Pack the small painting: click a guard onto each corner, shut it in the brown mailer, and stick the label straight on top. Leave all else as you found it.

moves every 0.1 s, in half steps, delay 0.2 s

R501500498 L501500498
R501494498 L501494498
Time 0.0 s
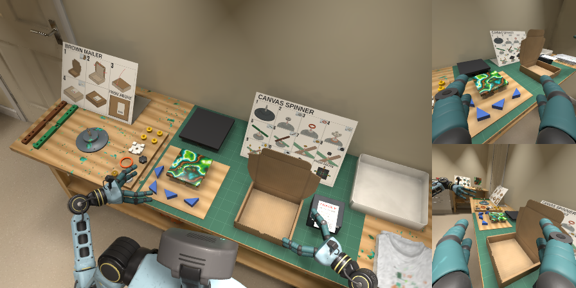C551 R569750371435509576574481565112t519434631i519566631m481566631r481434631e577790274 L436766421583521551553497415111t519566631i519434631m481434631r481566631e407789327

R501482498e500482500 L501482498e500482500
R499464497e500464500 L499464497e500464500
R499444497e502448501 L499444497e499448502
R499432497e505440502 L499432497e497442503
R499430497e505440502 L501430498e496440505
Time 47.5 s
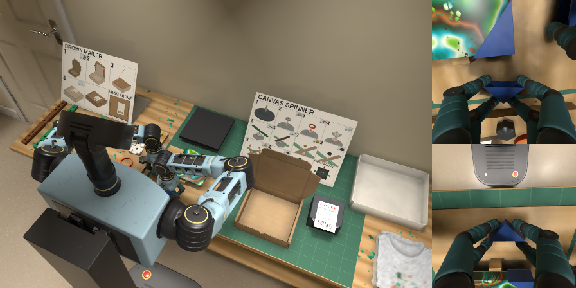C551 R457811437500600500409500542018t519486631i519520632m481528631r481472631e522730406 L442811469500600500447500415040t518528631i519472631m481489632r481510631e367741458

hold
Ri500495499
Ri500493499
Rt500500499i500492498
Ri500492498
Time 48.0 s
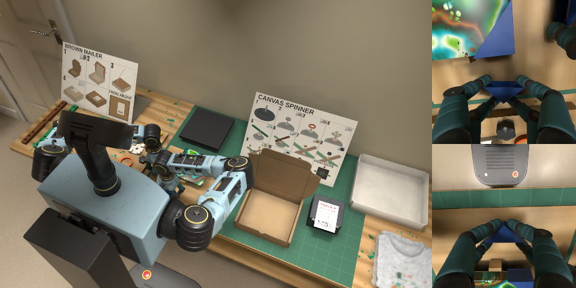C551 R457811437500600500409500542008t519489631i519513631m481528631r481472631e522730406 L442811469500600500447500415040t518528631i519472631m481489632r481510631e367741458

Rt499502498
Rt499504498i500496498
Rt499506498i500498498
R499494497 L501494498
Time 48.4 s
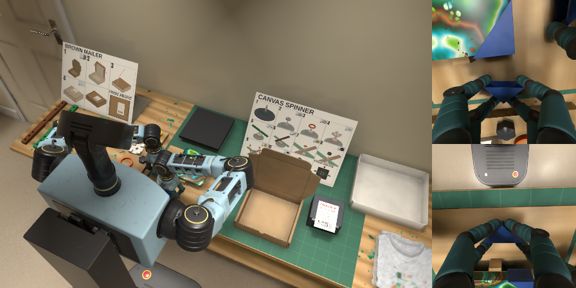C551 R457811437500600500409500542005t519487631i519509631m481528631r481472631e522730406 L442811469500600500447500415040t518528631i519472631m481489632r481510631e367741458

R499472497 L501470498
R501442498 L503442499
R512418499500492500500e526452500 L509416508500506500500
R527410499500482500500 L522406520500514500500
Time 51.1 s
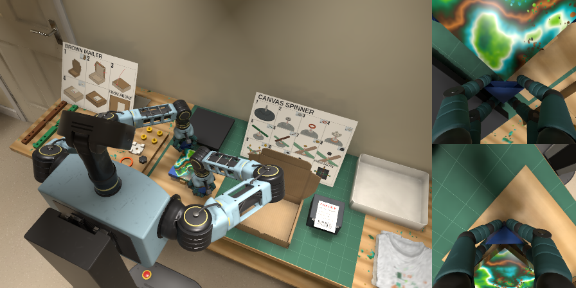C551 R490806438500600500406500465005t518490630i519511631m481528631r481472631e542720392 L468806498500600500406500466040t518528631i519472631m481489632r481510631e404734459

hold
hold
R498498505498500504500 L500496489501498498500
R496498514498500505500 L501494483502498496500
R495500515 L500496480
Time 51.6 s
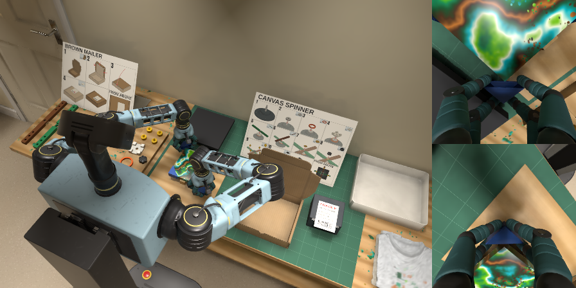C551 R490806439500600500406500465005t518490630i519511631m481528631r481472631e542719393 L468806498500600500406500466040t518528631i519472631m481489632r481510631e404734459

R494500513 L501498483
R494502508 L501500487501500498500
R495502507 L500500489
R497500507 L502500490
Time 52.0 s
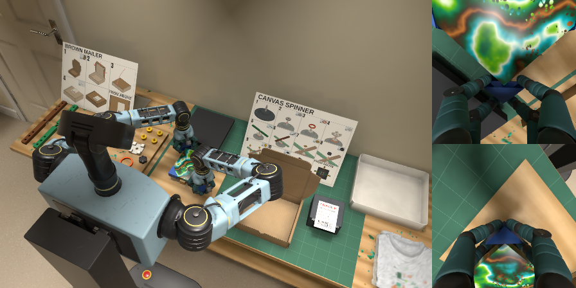C551 R489806441498600499406498465005t518490630i519511631m481528631r481472631e541720393 L469806496501600500406501465040t518528631i519472631m481489632r481510631e402734459

R496498509 L501498487
hold
hold
hold
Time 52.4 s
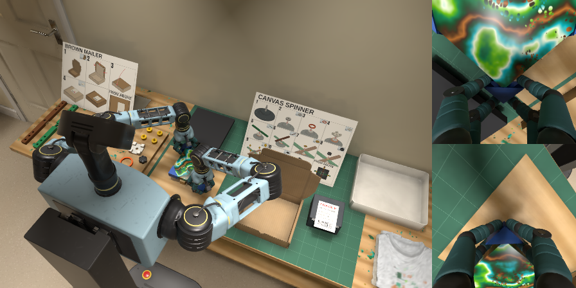C551 R489806442498600499406497465005t518490630i519511631m481528631r481472631e540720394 L469806494502600501406502465040t518528631i519472631m481489632r481510631e401735459

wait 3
R499500497
hold
hold
Lt500519500i500485501m500505499r500496500
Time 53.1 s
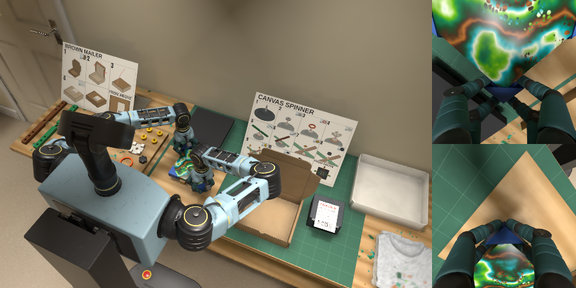C551 R489806443498600499406497465005t518490630i519511631m481528631r481472631e540720394 L469806494502600501406502465040t518528631i519472631m481489632r481510631e401735460

Lt500528500m500508498r500494500
Lt500528498i500485500m500511497r500492499
Lt500520497i500484499m500504499r500497500
Lt500504499i500487498m500499500r500501499
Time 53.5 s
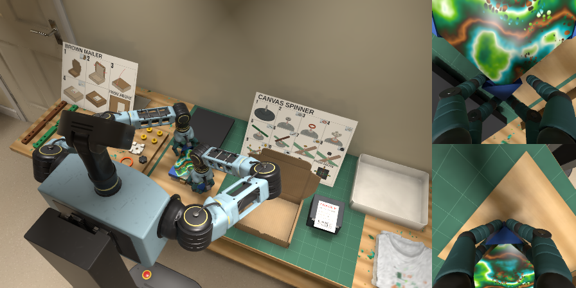C551 R489806443498600499406497465005t518490630i519511631m481528631r481472631e540720394 L469806494502600501406502465072t518549632i519460632m481493631r481507631e401735460

Lt500496501i500491499m500496501r500502500
Lt500493502i500497500
Lt500495501
hold
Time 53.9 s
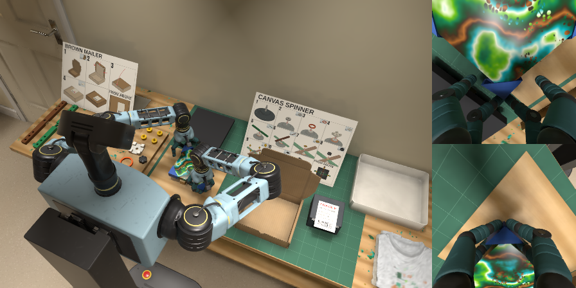C551 R489806443498600499406497465005t518490630i519511631m481528631r481472631e540720394 L469806494502600501406502465093t518557630i519447631m481493631r481508631e401735460

hold
Rt501503502i500495501m500515501r500485501
Rt502505502i500494501
Rt503507502m500515500r500485500
Rt502505500i500494499m500516499r500484499
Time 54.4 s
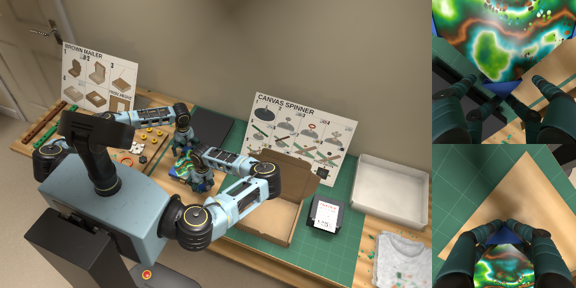C551 R489806443498600499406497465005t518490632i519511632m481534632r481466632e540720394 L469806494502600501406502465089t518553631i519447631m481492631r481508631e401735460

Rt500501499i500498499m500514499r500486499
Rt498497498i500501499m500509499r500491499
Rm500504500
Ri500501499m500501500r500499500
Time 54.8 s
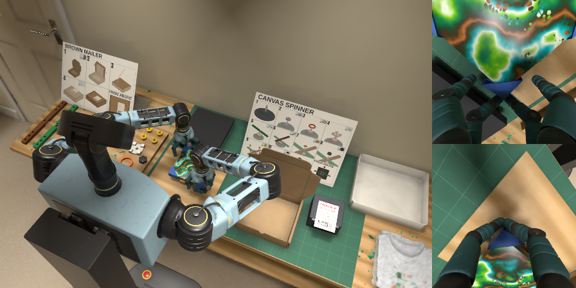C551 R489807443498600499406497465000t520494632i519506632m481551631r481448631e540720394 L469806494502600501406502465089t518553631i519447631m481492631r481508631e401735460

hold
hold
hold
hold
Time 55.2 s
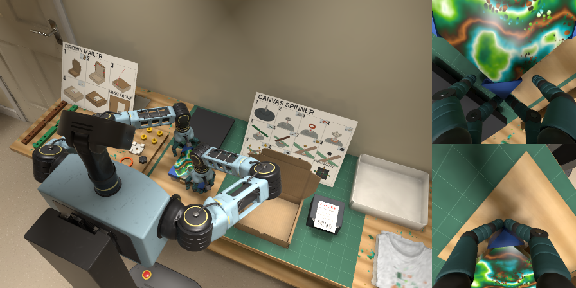C551 R489807443498600499406497465000t518492631i519508631m481553631r481446631e540720394 L469806494502600501406502465089t518553631i519447631m481492631r481508631e401735460

hold
hold
R495498507501500498500 L505500489499500502500
R489496515502500496500 L509500480498500504500
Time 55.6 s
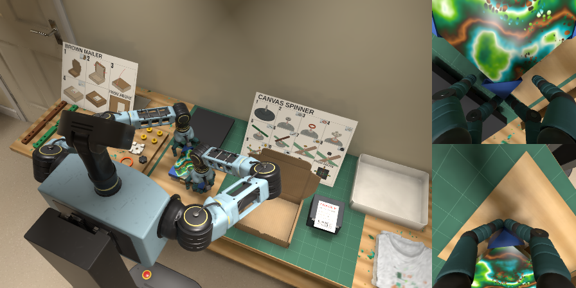C551 R489807443498600499406497465000t518492631i519508631m481553631r481446631e540720394 L469806494502600501406502465089t518553631i519447631m481492631r481508631e401735460

R487496520 L511500474
R488496523502500496500 L509498475
R490498522 L506498476
R489498519 L506498476
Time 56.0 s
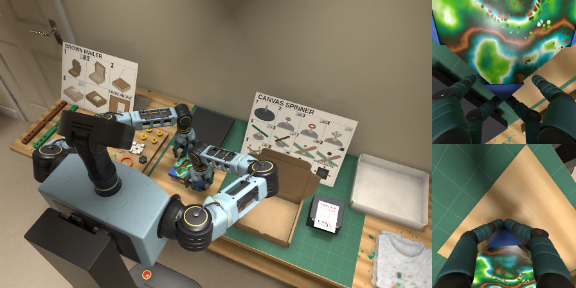C551 R488806445499600499406499465000t518492631i519508631m481553631r481446631e539720396 L471806492501600500406501465089t518553631i519447631m481492631r481508631e402735459

R492498518 L505498478r500500499
R493498516 L507500479m500501499
R495498511 L505500485m500503498r500499498
R499498502t498503499i500495499 L502500495498502499500m500507496r500495497
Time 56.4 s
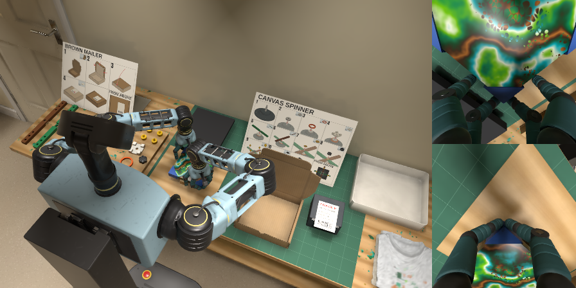C551 R487806447500600499406500466003t519491631i519510632m481553631r481446631e537721398 L471806489500600501406500465089t518553631i519447631m481489632r481511632e402735459

R502498490t497504499i500493498 L498500505m500510495r500492496
R507498479t496505499i500491498 L493500516m500512495r500489496
R507498479 L493498516
Rt502501499i500499499 Lm500501501r500497500
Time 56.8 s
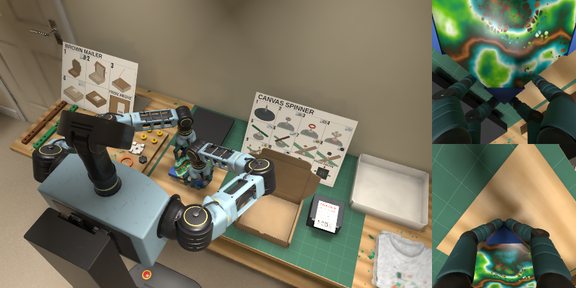C551 R487806447500600499406500466002t518491632i519509632m481553631r481446631e537721398 L471806489500600500406500465089t518553631i519447631m481490631r481511631e402736459

Rt505499499i500502499 Lr500500502
Rt503498500i500504500 Lm500494504r500503503
Ri500502500 Lm500497501r500502501
Lm500499500r500501500
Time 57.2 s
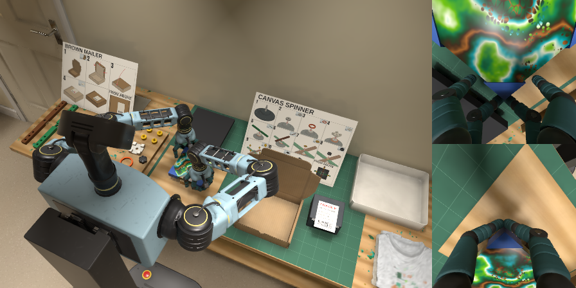C551 R488806445500600500406500466000t519492631i519507631m481553631r481446631e538720396 L471806491500600500406500466089t518553631i519447631m481493631r481507631e403735459

Rt499488501i500515501m500476500r500524500 Lt500494500i500505500m500485500r500516500
Rt499475500i500527500m500481500r500519500 Lt500488500i500511500m500474499r500527499
Rt499476500i500524500 Lt500488500i500511500r500524499
Lt500488500i500511500
Lt500495500i500510499
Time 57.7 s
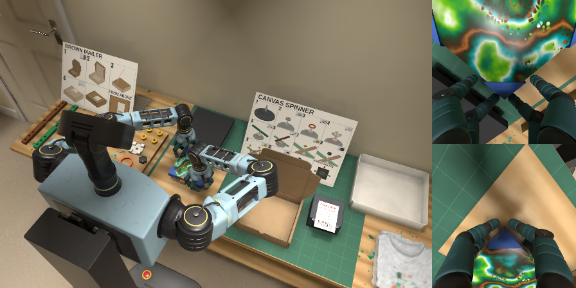C551 R488806445500600500406500466023t519481632i519520632m481539632r481461632e538720396 L471806492500600500406500466080t518547631i519451631m481480632r481520632e403735459

Rm500496500r500503500 Lt500495500i500504500
Rr500504500 Lt500501500i500504500
Lt500495499i500506499m500508499r500492499
Rm500496499 Lt500490499i500514499m500516498r500484498
Rm500495499r500505500 Lt500485498i500520497m500521496r500479496
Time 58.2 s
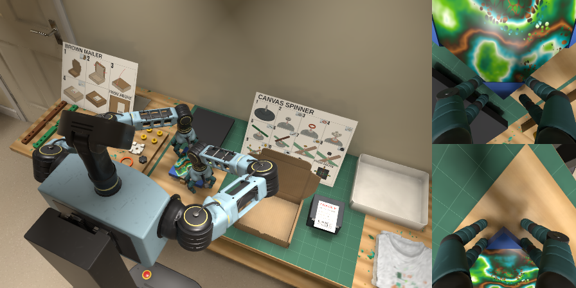C551 R488806445500600500406500466053t518466631i519535631m481537631r481463631e538721396 L471806492500600500406500466060t518538631i519461631m481465631r481535631e403735459

Lt500489499i500516498m500512498r500488498
Rr500506499 Lt500493499i500511499m500501500r500499500
Rm500495499 Lt500496500i500508500m500492502r500508502
Rm500494499r500506499 Lt500497500i500505500m500490502r500510502
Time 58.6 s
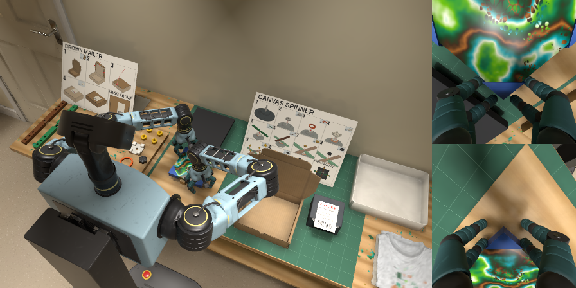C551 R488806445500600500406500466053t518466631i519535631m481536631r481463631e538720396 L471806492500600500406500466056t518536631i519463631m481483628r481517628e403735459

Rm500494500r500506500 Lt500498500i500504499m500491501r500509501
Rr500507500 Lt500499500i500503500m500493501r500507501
Rm500493500 Li500502500m500495501r500505501
Lt500499500i500501500m500496501r500504501
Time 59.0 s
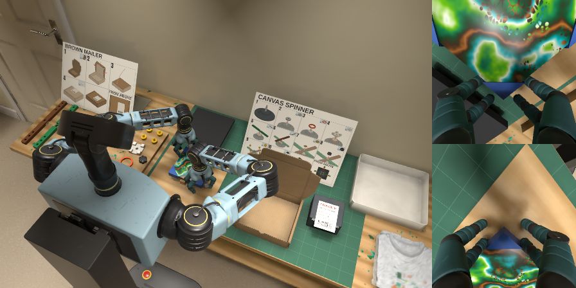C551 R488806445500600500406500466053t518466631i519535631m481536631r481464631e538720396 L471806492500600500406500466058t518537631i519462631m481475630r481525630e403735459

R499500497r500507499 L497498501m500497500r500503500
R500500496r500508499 L497498503
R501500494m500492499 L496498505i500503500m500500499r500500499
R501498492 L496500505t500497500i500506500m500503500r500497500
Lt500495499i500508499m500506499r500494499
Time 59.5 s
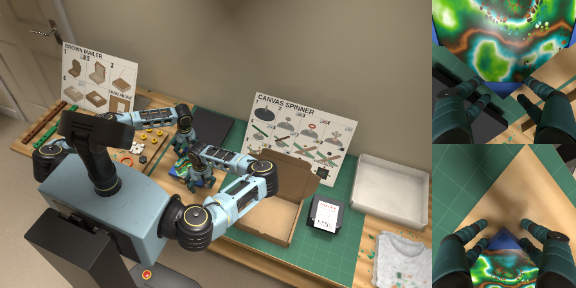C551 R488806445500600500406500466053t518466631i519535631m481536631r481465631e538721396 L471806492500600500406500466059t518537631i519461631m481469631r481531631e403735459

R500498496
Rm500498500r500502500 Lt500494500
Rm500499500r500501500 L498498499t500496500i500506500m500501500r500499500
Rm500501500r500499500 Lt500497500i500505500m500498501r500502501
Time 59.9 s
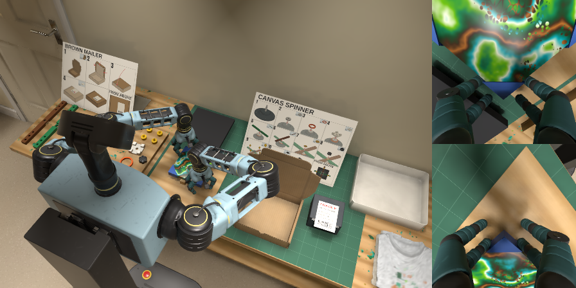C551 R488806444500600500406500466053t518466631i519535631m481530631r481470631e539720396 L470806493500600500406500466058t518536631i519462631m481473630r481527630e403735459

Li500504500m500497501
Rm500503500r500498500 Lt500498500i500504500r500503501
Rm500503500r500497500 Li500503500m500498500
R500498496t500497500i500503500m500506500r500494500 L498496499t500499500i500502500m500499500r500501500
R501494494 L497494503t500499500i500501500m500501500r500499500
R501484487 L495482507t500502500i500498500m500499500r500501500
R503466484 L493464510t500503500i500497500m500498500r500502500
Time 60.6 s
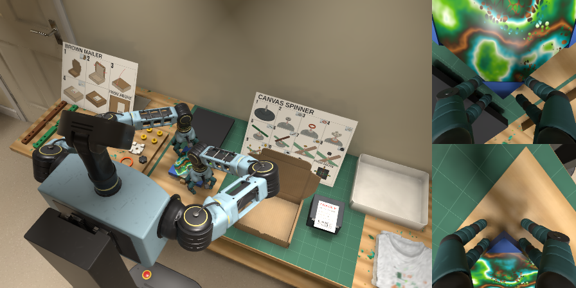C551 R488806444500600500406500466055t518464631i519536631m481535631r481466631e539720396 L470806493500600500406500466059t518537631i519461631m481471631r481529631e403735459

R504448482 L493446510
R502434486 L494432508t500499500i500499500m500492500r500508500
R502438490e512466492 L494438504i500503500e494470515
R500456496
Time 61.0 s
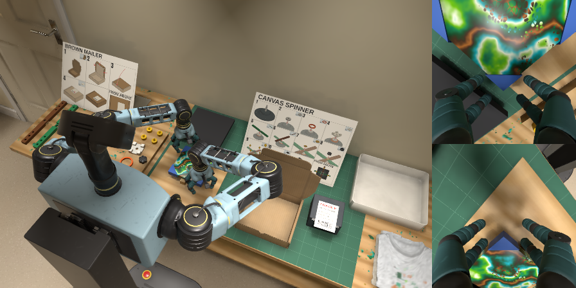C551 R489801442500600500406500465058t518463631i519537631m481537631r481463631e541718394 L470801495500600500406500466064t518539631i519459631m481470631r481530631e402733460

L498478499r500503500
hold
hold
Lr500501500
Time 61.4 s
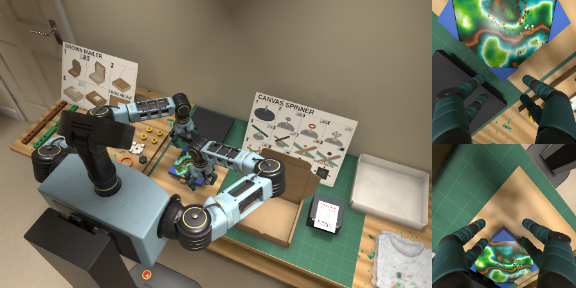C551 R489794441500600500406500466058t518463631i519537631m481537631r481463631e543714393 L469795495500600500406500466059t518537631i519462631m481463631r481537631e400730462

R499500497
R497500501500508500500t500512500i500488500m500488500r500512500 L490498498500498500500t500488500i500512500m500512500r500488500
R493500506500520500500 L479498497500492500500
R489498515500538500500t500512500i500488500m500488500r500512500 L464498497500486500500t500488500i500512500m500512500r500488500
R483498523500556500500t500512500i500488500m500488500r500512500 L449498497500478500500t500488500i500512500m500512500r500488500
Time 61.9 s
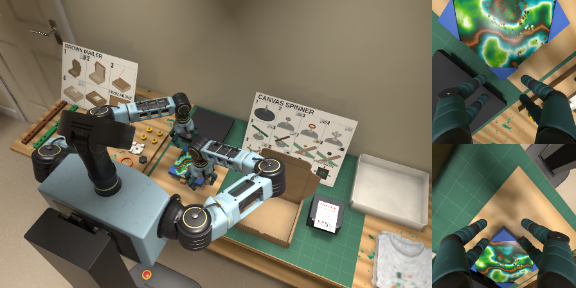C551 R489794441500600500406500467048t518469631i519533631m481532631r481468631e543714393 L469794495500600500406500465048t518531631i519467631m481468631r481532631e400730462

R477498532500574500500t500503500i500497500m500497500r500502500 L433498499498472499500t500497500i500504500m500502500r500497500
R472498538500592500500t500508497i500488496m500489497r500511497 L422498499498466499500t500492497i500513496m500511497r500488496
R469498545501608498500t500504500i500495500m500496500r500504500e462512536 L414498497498462499500t500496500i500505500m500504500r500495500
R467496551501620498500e456510540 L409496497498460499500i500504500
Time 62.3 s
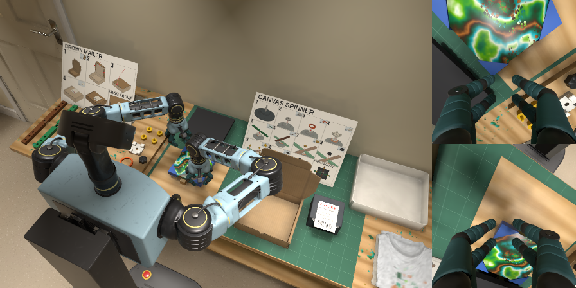C551 R487794445500600500400500496026t518480631i519522631m481521631r481478631e540715395 L462794495500600500411500455026t518521631i519478631m481478631r481522631e393730463

R465496555502630501500t500500501i500499500m500499500r500501500e455510539 L408496497498460499500t500500501i500501500m500501500r500499500
R463496556502634501500t500511496i500484494m500483494r500517494 L408496497496460498500t500490496i500517494m500517494r500484494
R463496556501636503500t501500500i500500501m500499501r500501501 L409496497496460498500t500499500i500500501m500499500r500500501
R464496556501636503500t500504499i500494499m500495499r500505499 L409498497496460498500t500495498i500506498m500506498r500493498
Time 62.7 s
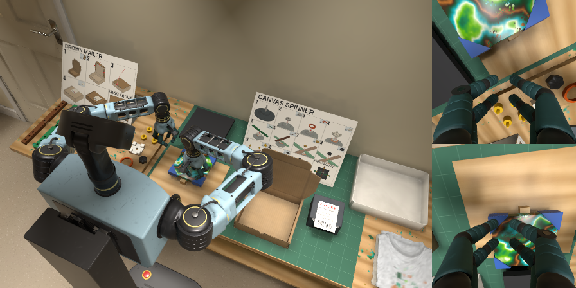C551 R482794453500600499417500556016t518484631i519516630m481516630r481484630e534717401 L448794495501600499422501437016t518516631i519484630m481483630r481516630e379732464

R465496555500634504500t500495502i500507503m500507503r500493503 L409498497498460499500t500505502i500493503m500493503r500507503
R466498553500628504500e454512526 L409498497498460499500
R470498548502616505500 L414496497498462499500r500506502
R473498541501600503500 L421496496498466499500i500497501
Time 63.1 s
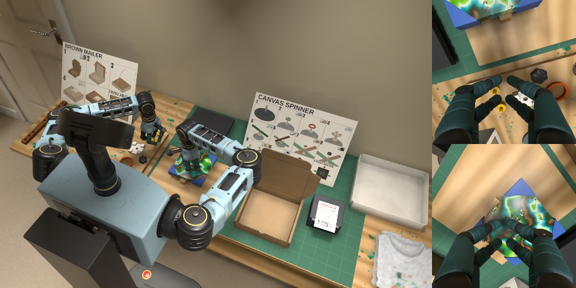C551 R476794462498600499474500597010t519487630i519512630m481512630r481488630e527720406 L434794495503600499437501422009t518513630i519488630m481487629r481512630e366731462

R479496532501584503500t500499500 L434496497498470499500
R482496525501566503500 L445498496497476501500
R488498517501548503500 L460498498497482501500
R496500509502528501500
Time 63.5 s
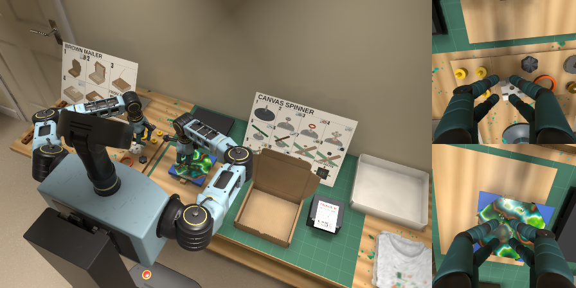C551 R472793469497600500527501596015t519484631i519516631m481515631r481484631e521721409 L422793495504600498452501412015t518516631i519484631m481484631r481516631e355730458

R498500504
R500498500 L497498497500498500500
hold
hold
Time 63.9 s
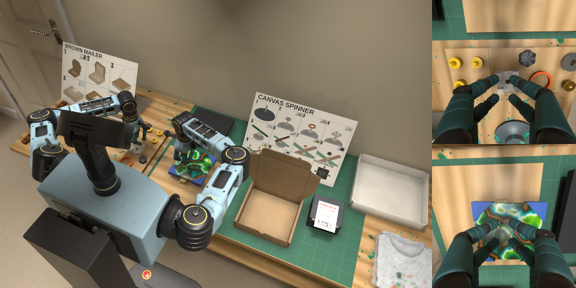C551 R471793471496600501542500591016t519484631i519516631m481516631r481484631e519722410 L418793495504600498458500409015t518516631i519484631m481484631r481516631e351729457

hold
hold
hold
R503498497
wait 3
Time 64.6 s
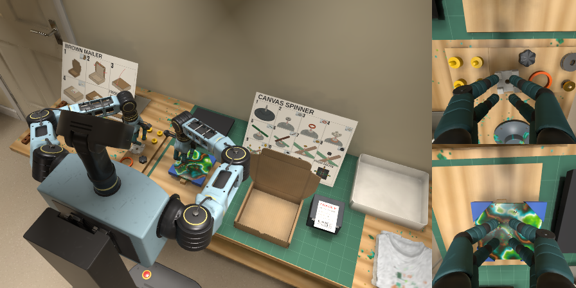C551 R471793471496600502542500591016t519484631i519516631m481516631r481484631e519722410 L418793495504600498458500409015t518516631i519484631m481484631r481516631e351729457

B500499500
B500491499
R502500496 B501477498
B502461497
B503449497
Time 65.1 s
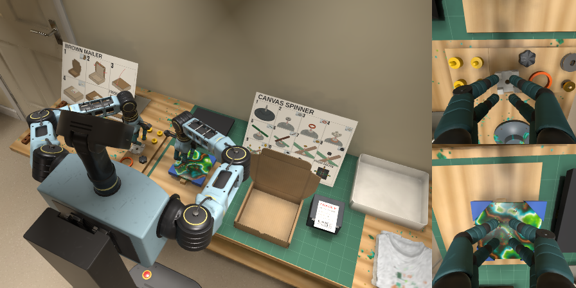C551 R471793471497600501542500591016t519484631i519516631m481516631r481484631e520722410 L419793495504600498458500409015t518516631i519484631m481484631r481516631e352729456

B503443496
B503444496
B502452496
B502465498
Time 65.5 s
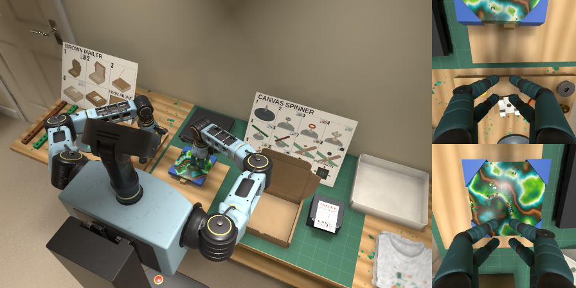C551 R491793463496600502543500590016t519484631i519516631m481516631r481484631e538722402 L439793488504600498457500410015t518516631i519484631m481484631r481516631e371729450

B501482499
hold
hold
hold
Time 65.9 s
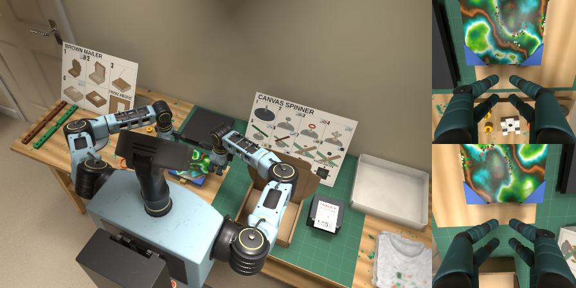C551 R507793456496600502543500590016t519484631i519516631m481516631r481484631e552722395 L454793482504600498456500410015t518516631i519484631m481484631r481516631e385729445

hold
hold
hold
hold
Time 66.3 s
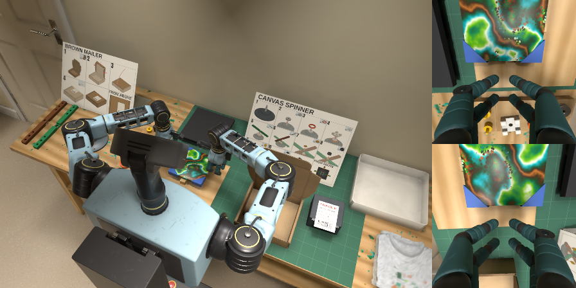C551 R505793457497600502543500590016t519484631i519516631m481516631r481484631e552722396 L452793482504600498456500410015t518516631i519484631m481484631r481516631e385729445

hold
R495524502 L499524497
R491548505500498500500 L501548498500498500500
R490568507 L502568496
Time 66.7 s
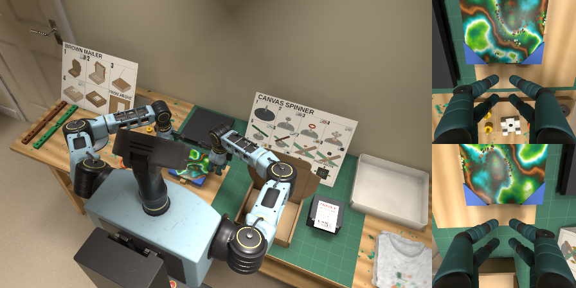C551 R505793457496600502543500590016t519484631i519516631m481516631r481484631e552722395 L453793482504600498456500410015t518516631i519484631m481484631r481516631e385729445

R491572505 L503572497
R487554505 L510556493
R482534505 L517534490
R478516506 L523516486
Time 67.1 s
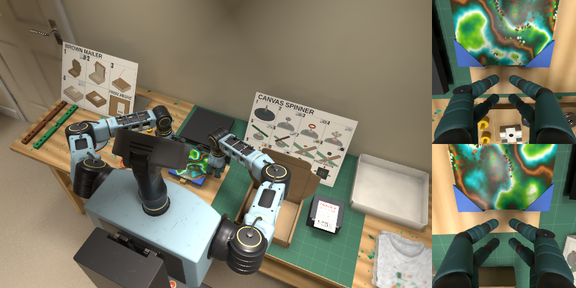C551 R504800458496600501543501590016t519484631i519516631m481516631r481484631e548727396 L453800482504600497457499410015t518516631i519484631m481484631r481516631e386732444

R477506507 L524504484
L518500488
R490500502
hold
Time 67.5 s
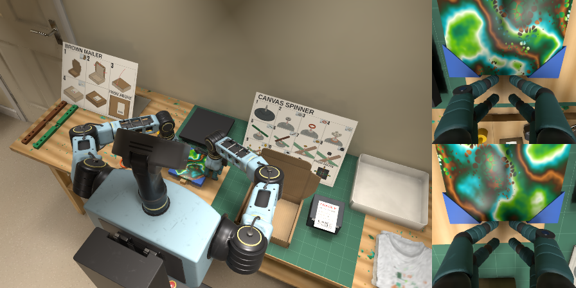C551 R501806460496600501543500590016t519484631i519516631m481516631r481484631e543729397 L456806481504600498457500410015t518516631i519484631m481484631r481516631e389735444

hold
Ri500501500 Lt502501500
hold
R494494499t501500500 L510494493
R495474498 L510474493t502501501
R495450496 L513450490
R503432484i500501500e530464500 L519432478
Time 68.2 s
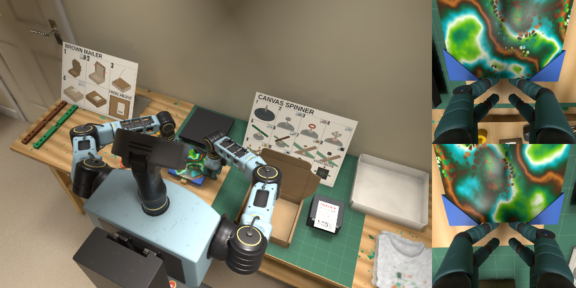C551 R501806460497600501543500590016t518484631i519516631m481516631r481484631e543729397 L456806481504600498458500409016t518516631i519484631m481484631r481516631e389735444

R513426466 L529426458501500498500t501500500
R529440439502498501500 L545440432501498498500
R543456416 L560456408500498500500i500499499
R554470401499496502500 L569472393e526506509
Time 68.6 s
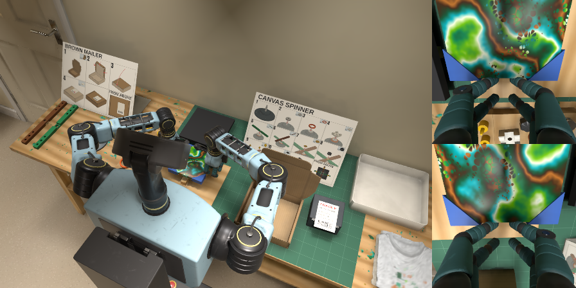C551 R502799458497600502543500590016t518484631i519516631m481516631r481484631e547725397 L457799479504600498458500409016t519517631i519484631m481484631r481516631e388732445

R559480395 L575478384498498499500
R564482393t502500500 L579482384i500499500
R570484395t502500501e589480421 L587484385498498499500
R583486401499498502500 L599486393i500499501
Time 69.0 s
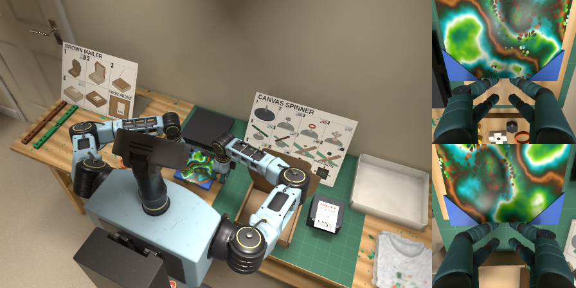C551 R510793445497600503542499591016t518484631i519516631m481516631r481484631e563722389 L465793466503600499459500409016t519516631i519484630m481484631r481516631e390733445

R597490409 L613488401
R611492420 L627492414
R622494431497498501500i500500501 L639494423
R628496438 L646494431
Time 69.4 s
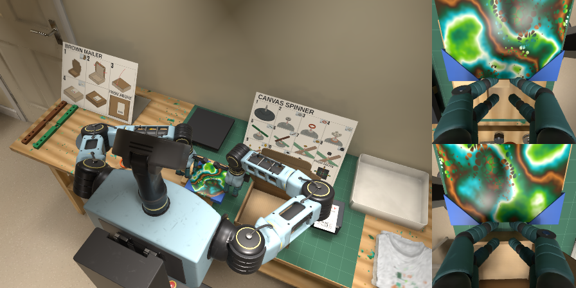C551 R523792430497600503541499591016t519484632i519516631m481516631r481484631e577719375 L478792450503600498460500409016t519516631i519484631m481484631r481516631e400737447

R630496441t501499499e545478393 L647494433e649510489
R630498441 L647496433e649502478
R630496443 L646494435e647496468
R630498443500500500500 L648494436t501500499e646490457
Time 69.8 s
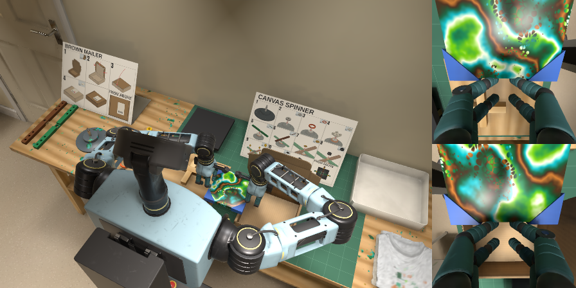C551 R543791420496600502540500592016t519484632i519517632m481516631r481484631e586717357 L498792440502600498460499409016t519516631i519484631m481484631r481516631e420740447

R629496445i500500499 L645494437
R618496449 L635494441
R600496456 L617494448
R564496469 L580494461
